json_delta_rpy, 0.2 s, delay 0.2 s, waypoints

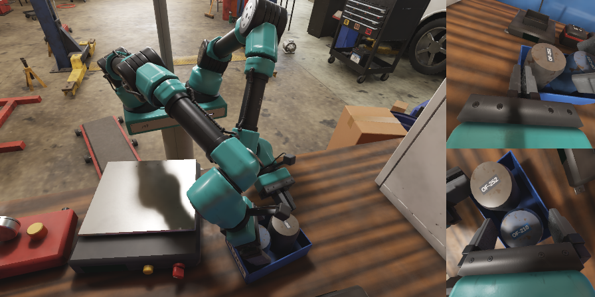R 857 30 907, 20 52 -83, 94 -35 0, 94. L 802 150 891, 95 8 -30, 8 -100 0, 5. Camera 1082 -161 1431, -69 29 -66, 36 93 3

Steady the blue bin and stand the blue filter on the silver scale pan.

{"right": {"position": {"x": 0.4, "y": 0.6, "z": -5.6}}, "left": {"position": {"x": -0.4, "y": -0.3, "z": -3.1}, "rotation": {"roll": -0.2, "pitch": 0.0, "yaw": -0.6}, "grip": 0.00}}
